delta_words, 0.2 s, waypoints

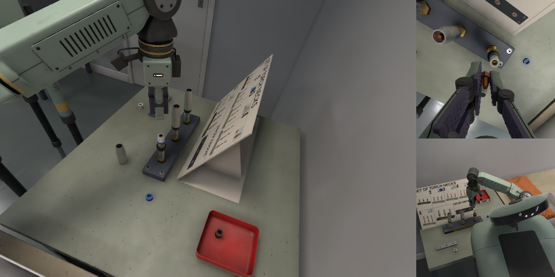R -76 325 397, 0 100 1, 21 1 -98, 10. Base. Camera 526, 10 71 70, 99 -14 0

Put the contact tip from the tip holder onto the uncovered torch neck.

R right 4 down 10 near 14 ccw 3 close 10 B500500500
